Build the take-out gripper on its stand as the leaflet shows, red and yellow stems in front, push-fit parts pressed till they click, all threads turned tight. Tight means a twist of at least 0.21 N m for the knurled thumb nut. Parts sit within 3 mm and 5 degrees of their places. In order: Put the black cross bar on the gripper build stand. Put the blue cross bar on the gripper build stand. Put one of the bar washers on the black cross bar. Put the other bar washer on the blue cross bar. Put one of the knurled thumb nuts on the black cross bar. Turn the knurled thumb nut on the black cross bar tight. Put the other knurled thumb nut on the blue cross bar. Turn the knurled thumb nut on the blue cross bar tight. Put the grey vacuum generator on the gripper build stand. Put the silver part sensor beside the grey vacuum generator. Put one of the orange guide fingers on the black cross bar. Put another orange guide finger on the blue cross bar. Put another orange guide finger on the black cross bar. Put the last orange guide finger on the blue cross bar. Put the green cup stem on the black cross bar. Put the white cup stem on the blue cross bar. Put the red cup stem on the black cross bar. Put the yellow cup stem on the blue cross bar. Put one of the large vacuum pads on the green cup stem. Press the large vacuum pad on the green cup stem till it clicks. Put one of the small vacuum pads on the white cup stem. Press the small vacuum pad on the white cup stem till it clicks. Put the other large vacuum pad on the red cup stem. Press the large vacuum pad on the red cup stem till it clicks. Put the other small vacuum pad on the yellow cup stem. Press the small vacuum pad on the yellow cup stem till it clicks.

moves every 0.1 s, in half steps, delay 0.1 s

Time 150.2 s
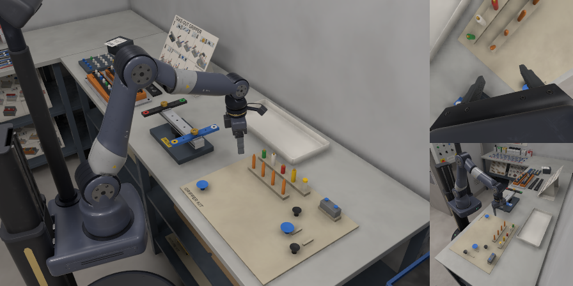C537 R514712527507600501511501401080e442618491

R584510438501480492500
R583510440500482494500
R586512439500482494500
R583512440500482494500
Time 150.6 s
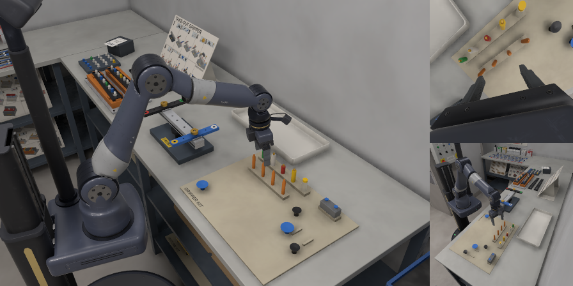C537 R534715514510599503525501403080e453623488

R583510440501482492500
R583510440501482492500
R583510440502482494500
R581510441502482494500
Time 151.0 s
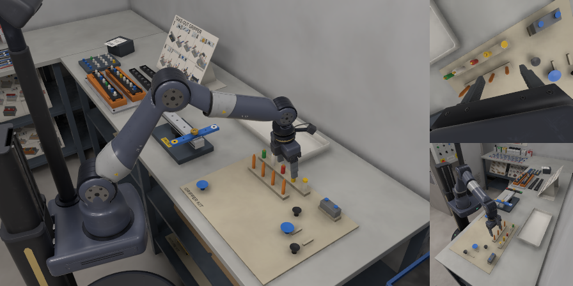C537 R552717501514599506539500408080e465631483

R584512438502484494500
R583514440502486494500
R578520443502486494500
R575526446501488496500
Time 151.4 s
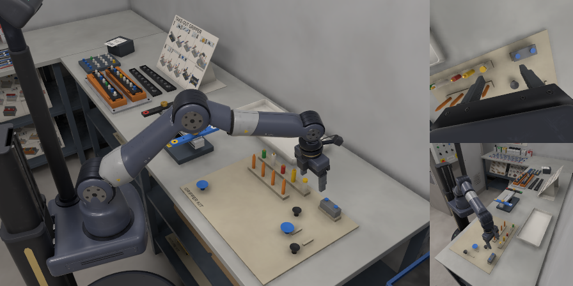C537 R571721488516598510550501413080e478644477

R562532456501490496500
R542536469
R524528482499498497500
R509512493
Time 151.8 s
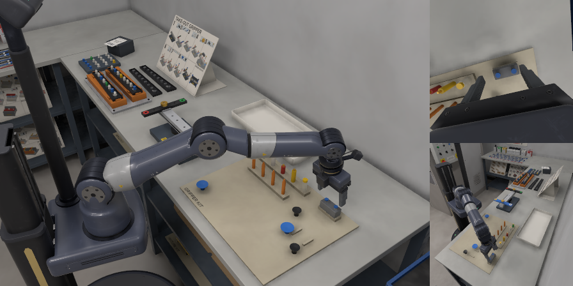C537 R583727480517598512555501417080e489662472

R501500498501500498500
hold
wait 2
R497498501
R497498503
